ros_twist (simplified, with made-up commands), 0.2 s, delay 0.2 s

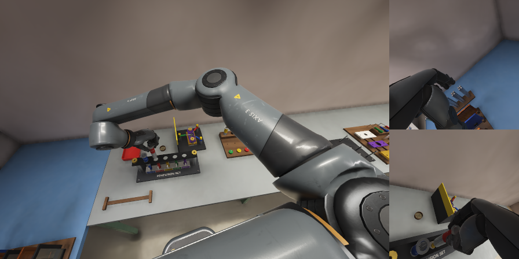R 509 66 230, -2 -8 -100, 60 -80 5, 11, tips 17 32 123, 25 59 125, 6 61 124, -14 43 57. L 346 603 356, 0 1 -100, -23 -97 -1, 96, tips 17 13 122, 29 -106 123, 6 -107 125, -18 -107 121. Base. Head -17 48. Camera 125 -23 721, 64 -20 -74, -30 -95 0

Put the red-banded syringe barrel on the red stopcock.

right_twist: {linear: {x: 0.001, y: 0.001, z: -0.043}, angular: {x: 0.00, y: 0.00, z: 0.00}}
right_gripper: {position: 0.000}
right_thumb: {thumb_x: 0.000, thumb_y: 0.000, thumb_z: 0.000}
right_index: {index_x: 0.000, index_y: 0.000, index_z: 0.000}
right_middle: {middle_x: 0.000, middle_y: 0.000, middle_z: 0.000}
right_ring: {ring_x: 0.000, ring_y: 0.000, ring_z: 0.000}
left_twist: {linear: {x: 0.000, y: 0.000, z: 0.000}, angular: {x: 0.00, y: 0.00, z: 0.00}}
left_gripper: {position: 0.096}
left_thumb: {thumb_x: 0.000, thumb_y: 0.000, thumb_z: 0.000}
left_index: {index_x: 0.000, index_y: 0.000, index_z: 0.000}
left_middle: {middle_x: 0.000, middle_y: 0.000, middle_z: 0.000}
left_ring: {ring_x: 0.000, ring_y: 0.000, ring_z: 0.000}
cmd_vel: {linear: {x: 0.000, y: 0.000}, angular: {z: 0.00}}
head: {pan: 0.00, tilt: 0.00}
